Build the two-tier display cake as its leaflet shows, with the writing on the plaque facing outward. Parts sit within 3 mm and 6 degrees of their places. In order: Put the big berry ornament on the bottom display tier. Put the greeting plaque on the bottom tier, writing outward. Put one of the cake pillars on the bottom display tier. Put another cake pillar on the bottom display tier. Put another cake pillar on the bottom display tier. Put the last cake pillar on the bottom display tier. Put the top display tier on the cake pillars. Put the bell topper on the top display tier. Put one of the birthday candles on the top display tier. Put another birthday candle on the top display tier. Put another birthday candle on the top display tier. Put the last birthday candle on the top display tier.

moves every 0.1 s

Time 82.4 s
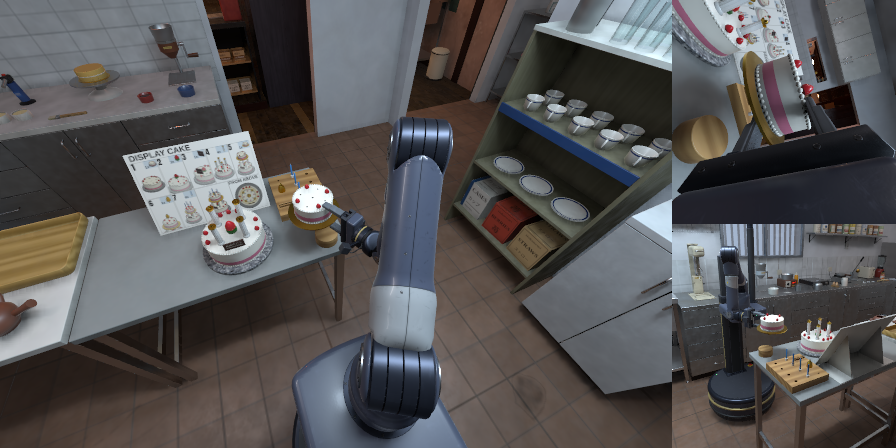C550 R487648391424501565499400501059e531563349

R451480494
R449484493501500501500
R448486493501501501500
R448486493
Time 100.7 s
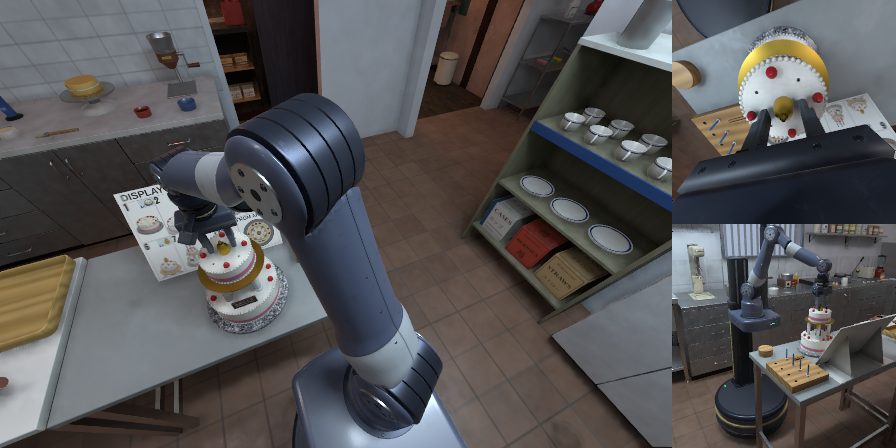C550 R430631345500600500408500460042e492536300

R504462501
R508458505500500500484
R520474514
R531493524
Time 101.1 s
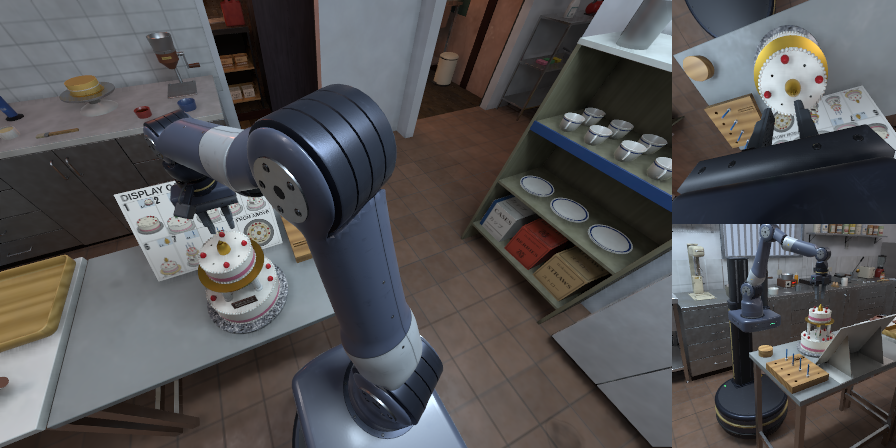C550 R435618349500600500408500460027e498533298

R536509528
R537518528
R536523527
R536523527
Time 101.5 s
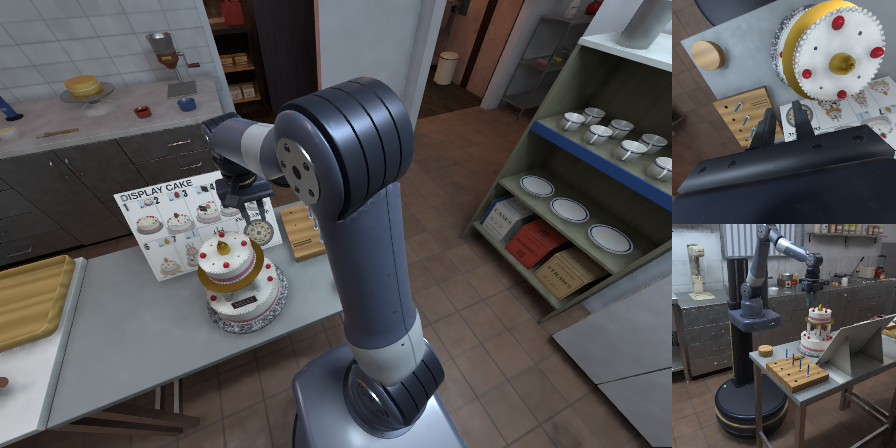C550 R451626362500600500408500460026e502533302

R536523527
R535522527
R535522527
R535521527
